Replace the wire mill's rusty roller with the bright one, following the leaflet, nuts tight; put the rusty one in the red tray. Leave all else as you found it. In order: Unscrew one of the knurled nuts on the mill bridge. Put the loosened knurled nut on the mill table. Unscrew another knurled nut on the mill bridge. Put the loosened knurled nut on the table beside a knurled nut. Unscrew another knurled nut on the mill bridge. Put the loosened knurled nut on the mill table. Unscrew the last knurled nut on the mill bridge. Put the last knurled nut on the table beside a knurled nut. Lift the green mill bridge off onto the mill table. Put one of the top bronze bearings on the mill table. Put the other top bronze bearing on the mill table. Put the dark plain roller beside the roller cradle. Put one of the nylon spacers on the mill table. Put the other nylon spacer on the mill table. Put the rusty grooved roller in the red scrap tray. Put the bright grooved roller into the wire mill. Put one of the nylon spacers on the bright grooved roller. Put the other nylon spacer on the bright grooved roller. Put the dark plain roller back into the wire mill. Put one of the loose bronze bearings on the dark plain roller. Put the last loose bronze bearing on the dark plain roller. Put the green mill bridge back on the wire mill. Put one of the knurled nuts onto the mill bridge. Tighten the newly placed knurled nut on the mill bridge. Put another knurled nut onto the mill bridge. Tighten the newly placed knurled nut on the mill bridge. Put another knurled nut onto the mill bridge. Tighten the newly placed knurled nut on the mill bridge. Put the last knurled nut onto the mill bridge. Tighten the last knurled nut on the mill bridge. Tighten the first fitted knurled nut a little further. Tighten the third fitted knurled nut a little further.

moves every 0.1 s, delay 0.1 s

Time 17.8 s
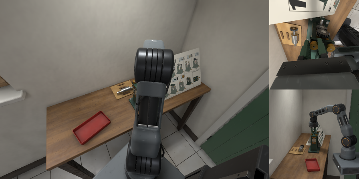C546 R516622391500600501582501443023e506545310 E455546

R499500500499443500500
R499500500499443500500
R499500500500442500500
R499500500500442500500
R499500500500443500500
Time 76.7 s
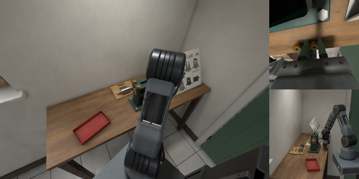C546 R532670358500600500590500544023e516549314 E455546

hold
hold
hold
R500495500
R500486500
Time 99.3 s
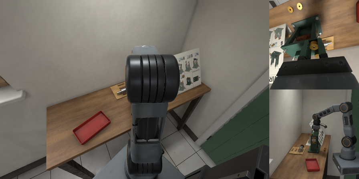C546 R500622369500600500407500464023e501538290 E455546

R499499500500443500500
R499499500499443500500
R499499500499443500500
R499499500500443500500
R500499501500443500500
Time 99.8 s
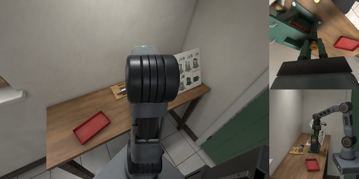C546 R499622368500600500476500403023e501538290 E455546

R500499501500443500500
R500499501499443500500
R500499501499443500500
R500499501500443500500
R499499501500443500500
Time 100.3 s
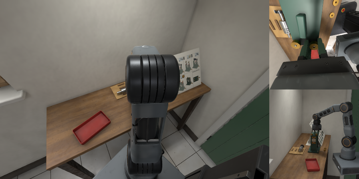C546 R500622368500600500572500431023e501538290 E455546

R499499502500443500500
R499499502500443500500
R499499502500443500500
R499499502500443500500
R498499502500443500500
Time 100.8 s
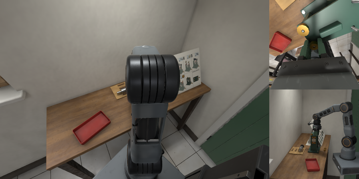C546 R500622368500600500596500528023e501538290 E455546

R498499502500443500500
R498499501500443500500
R498499501500443500500
R498499501500443500500
R498499501500443500500
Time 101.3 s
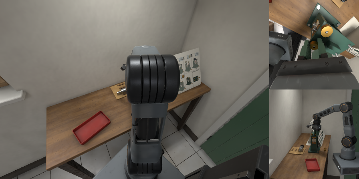C546 R500621368500600500524500597023e501538290 E455546

R498499501500443500500
R498499501500446500510
R498499500500461500500
R498500500500477500500
R498500500500490500500
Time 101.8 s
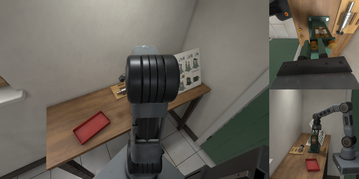C546 R500621369500600501436499577023e501538290 E455546

hold
hold
hold
hold
hold
R501499500500523500500
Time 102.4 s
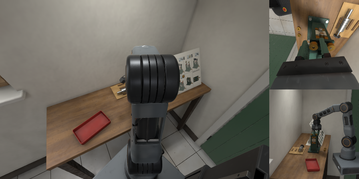C546 R499621369500600501429499571033e501538290 E455546

R500499500500546500500
R500500500500556500500
R500500500500557500500
R500500500500557500500
R500500500500557500500
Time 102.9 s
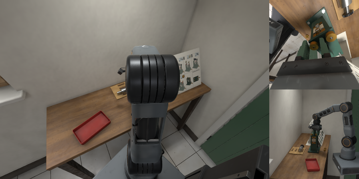C546 R500621369500600500506500600033e501538290 E455546

R500500500500557500500
R500500500500557500500
R500500500500557500500
R500500500500557500500
R500500500500556500500
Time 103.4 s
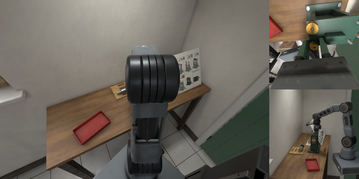C546 R500621369500600500590500544033e501538290 E455546

R500500500500556500500
R500500500500557500500
R500500500500557500500
R500500500501557500500
R500500500501557500500
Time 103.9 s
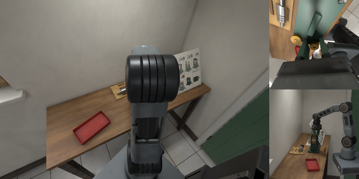C546 R500621369500600500583500445033e501538290 E455546

R500500500500557500500
R500500500500557500500
R500500500500557500500
R499500500500557500500
R500500500500557500500
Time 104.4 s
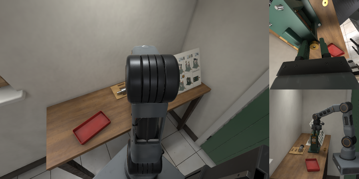C546 R500621369500600500493500400033e501538290 E455546

R500500500501557500500
R500500500501556500500
R500500500500554500467
R500500500500539500500
R500500500500523500500
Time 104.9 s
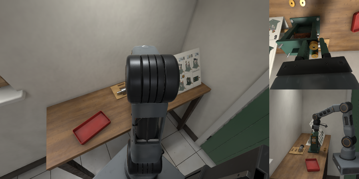C546 R500621369500600500412500452033e501538290 E455546

R500499500500510500500
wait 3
R499499500
hold
hold
R499499500500478500500
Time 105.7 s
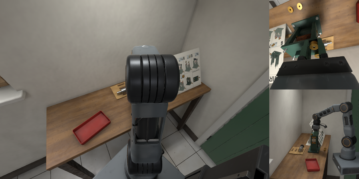C546 R500621369500600500407500464023e501538290 E455546

R499499500500456500500
R499499500500446500500
R499499500500446500500
R499499500500446500500
R500499500499446500500
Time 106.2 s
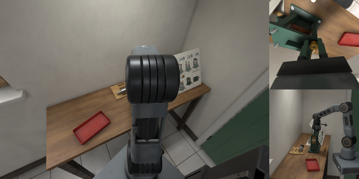C546 R499621369500600501461501408023e501538290 E455546

R500499500499445500500
R500499501500445500500
R500499501500446500500
R500499501500446500500
R500499501500446500500
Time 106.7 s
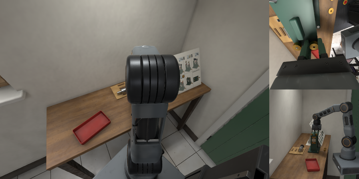C546 R500621368500600501556501417023e501538290 E455546

R500499501500446499500
R499499502500446499500
R499499502500446499500
R499499502500446500500
R499499502500446500500
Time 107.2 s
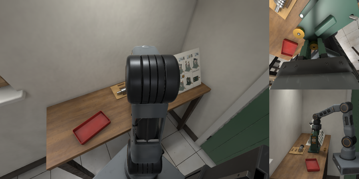C546 R500621368500600501600500502023e501538290 E455546

R498499502500446499500
R498499502500446499500
R498499502500446500500
R498499501500446500500
R498499501500446500500
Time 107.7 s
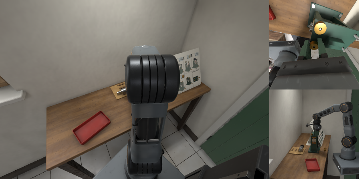C546 R500621368500600500554500584023e501538290 E455546

R498499501500446500500
R498499501500446500500
R498499501500446500500
R498499501499446500500
R498499500499446500500
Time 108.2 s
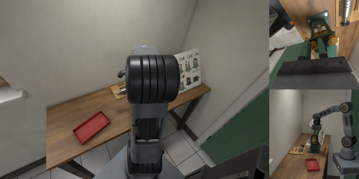C546 R500621369500600501459499591023e501538290 E455546

R498499500500446500500
R498499500500450500500
R499498500500468500500
R499497500
hold
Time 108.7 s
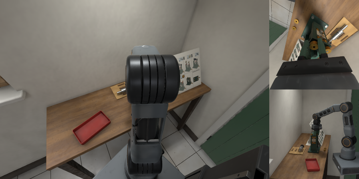C546 R500621369500600501407500536023e501538290 E455546

hold
R499499500
hold
R499497500
R499488500
R497480499500503500500
R486480497500517500500
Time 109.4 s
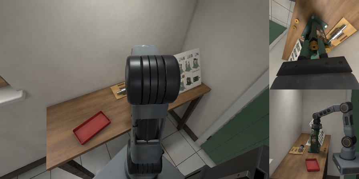C546 R500619368500600501407500536023e501538289 E455546

R473488495500533500500
R466504493500542500500
R465520492500545501500
R470532494500546501500
R475537495500547500500
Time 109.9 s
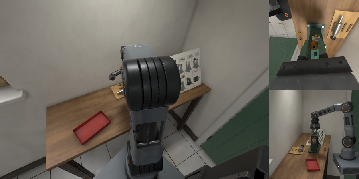C546 R486617366500600501441500581023e499538287 E455546

R481541496500547500500
R485543497501547501500
R488544498501547501500
R491544498500547500500
R493545498500546500500
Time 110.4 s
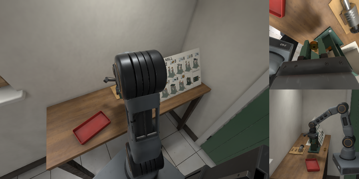C546 R476639364500600500523499597023e495540297 E455546

R495545499501546500500
R497543499501544500500
R499538500500539501500
R500528500500523501500
R500518500500508500500
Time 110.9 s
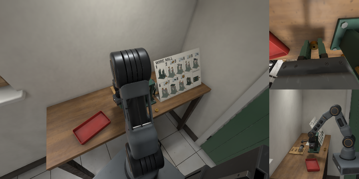C546 R474662363500600500586500551023e490547312 E455546

R500513499
R500511500
R500507500500500500500
hold
hold
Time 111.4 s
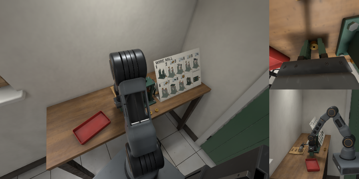C546 R474670363500600500590500544023e488550317 E455546

R500500500500500500511
hold
hold
hold
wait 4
R500495500
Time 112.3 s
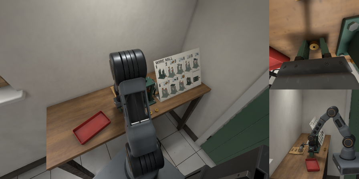C546 R474670363500600500590500544034e488550317 E455546

R500486500
R500476500500510500500
R501469500500529500500
R501465501500543500500
R502463501500548500500
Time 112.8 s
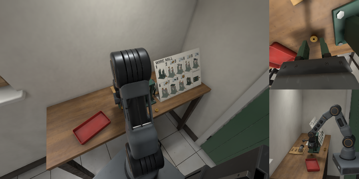C546 R474659363500600500598500518034e490546310 E455546

R502463502500548500500
R503463503500548500500
R505463504500549500500
R506463505500549500500
R507464506500549500500
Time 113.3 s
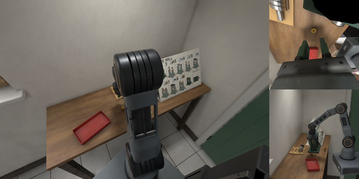C546 R476638365500600500576500435034e495541298 E455546

R508465507500549500500
R510466508500548500500
R512466510500548500500
R514468512500549500500
R517470514500549500500
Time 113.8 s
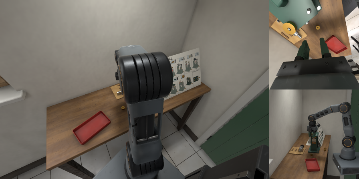C546 R481620369500600501496501400034e498539292 E455546

R520476517500548499500
R524484520500548499500
R523498519500547500500
R518514515500545500500
R510525509500534500500
